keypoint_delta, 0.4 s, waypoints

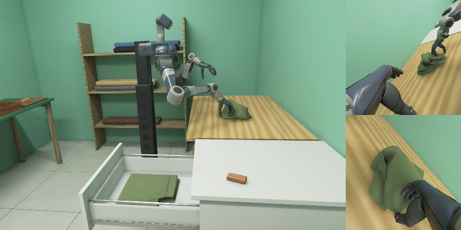R 357 514 1588, 0 100 0, 97 0 26, 48, tips 15 15 124, 21 78 125, 4 78 125, -12 79 122, -27 81 109. L 296 294 2013, 26 94 -23, -70 34 63, 96, tips 15 12 123, 21 -105 124, 4 -106 126, -12 -107 122, -27 -104 103. Base. Camera 747, -1 30 95, 100 4 0

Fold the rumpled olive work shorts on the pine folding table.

R498512499499500500508499502t500500500i500500500m500500500r500500500l500500500 L500499499500501501503501503t500500500m500500500r500500500l500499500 B500500500
